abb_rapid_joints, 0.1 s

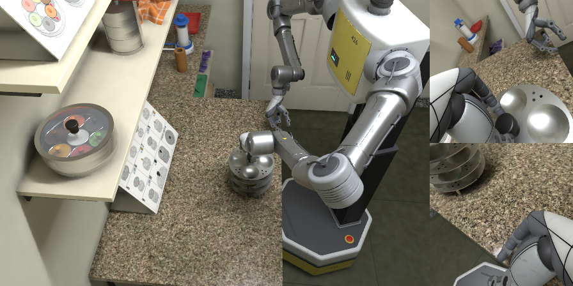R joints 12 61 -87 131 1 -42 111, 246 -126 910, -42 55 -72, 88 5 -47, 13, tips 15 30 134, 16 72 136, 7 47 80, -11 44 71. L joints 71 57 -104 126 58 -24 5, 464 84 1032, 1 0 -100, -2 100 0, 14, tips 15 -29 133, 16 -71 135, 7 -48 69, -11 -45 62. Torso joints 941. Base. Camera 745 900 2141, -11 -63 -77, -97 22 -4
T_ROB_R: MoveAbsJ [12.4,61.4,-86.6,130.8,1.0,-41.8,111.0], vmax, fine, tool0;
T_ROB_R: g_MoveTo 13.3;
T_ROB_R: Set_thumb [15.2,30.0,134.3];
T_ROB_R: Set_index [16.0,71.7,135.7];
T_ROB_R: Set_middle [7.2,47.1,80.0];
T_ROB_R: Set_ring [-10.6,43.5,71.4];
T_ROB_L: MoveAbsJ [71.1,57.2,-104.0,126.1,57.7,-24.1,5.0], vmax, fine, tool0;
T_ROB_L: g_MoveTo 14.2;
T_ROB_L: Set_thumb [15.1,-28.9,133.5];
T_ROB_L: Set_index [16.2,-70.9,135.3];
T_ROB_L: Set_middle [7.1,-47.9,68.9];
T_ROB_L: Set_ring [-10.6,-44.6,61.6];
Set_torso [940.7];
Set_base [0.0,0.0,0.0];

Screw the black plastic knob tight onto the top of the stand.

T_ROB_R: MoveAbsJ [12.3,61.5,-86.5,131.2,1.1,-42.1,110.9], vmax, fine, tool0;
T_ROB_R: g_MoveTo 13.1;
T_ROB_R: Set_thumb [15.4,29.6,134.3];
T_ROB_R: Set_index [15.8,71.3,135.6];
T_ROB_R: Set_middle [7.1,46.8,79.8];
T_ROB_R: Set_ring [-10.5,43.5,71.5];
T_ROB_L: MoveAbsJ [83.5,52.6,-114.0,122.6,86.8,-17.0,-24.3], vmax, fine, tool0;
T_ROB_L: g_MoveTo 0.5;
T_ROB_L: Set_thumb [17.1,-53.4,125.7];
T_ROB_L: Set_index [20.5,-45.5,126.5];
T_ROB_L: Set_middle [7.1,-48.6,67.8];
T_ROB_L: Set_ring [-10.6,-45.3,60.7];
Set_torso [939.3];
Set_base [0.0,-0.1,0.0];
